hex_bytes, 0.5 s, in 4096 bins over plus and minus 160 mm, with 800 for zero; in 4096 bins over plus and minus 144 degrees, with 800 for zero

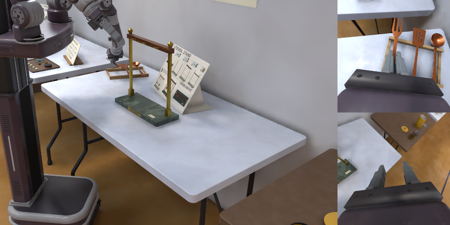R -187 361 1438, 71 64 -29, -2 -40 -92, 48. L -344 757 2383, -26 74 63, 93 2 37, 9. Base. Camera 1622, 1 42 91, 100 -3 0

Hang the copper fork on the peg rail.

7FE8048038008008007C04765402E988D71B792FFF800800800
